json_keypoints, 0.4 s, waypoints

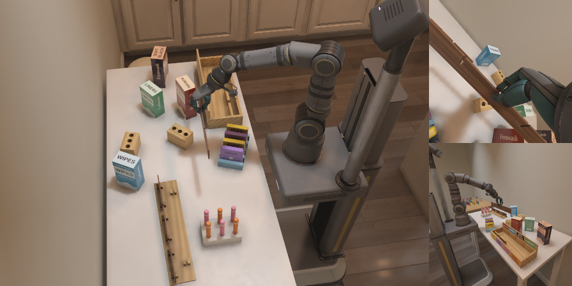R 420 -121 235, 2 -1 -100, 100 7 2, 0, tips 13 34 104, 18 44 105, 2 44 105. Base. Camera 542 996 1373, -10 -64 -76, -99 15 1
{"arm": {"points": [417.7, -119.9, 355.3, 410.2, -121.7, 235.1, 430.1, -120.3, 235.5], "thumb": [13.2, 34.2, 103.9], "index": [17.5, 43.9, 104.7], "middle": [1.9, 43.6, 104.7]}, "base": [0.0, 0.0, 0.000]}

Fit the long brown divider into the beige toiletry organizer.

{"arm": {"points": [358.3, -275.4, 349.7, 350.6, -278.1, 229.6, 370.6, -276.9, 230.0], "thumb": [18.5, 64.3, 86.8], "index": [16.0, 24.1, 93.2], "middle": [4.3, 33.0, 98.3]}, "base": [0.2, 0.0, 0.000]}
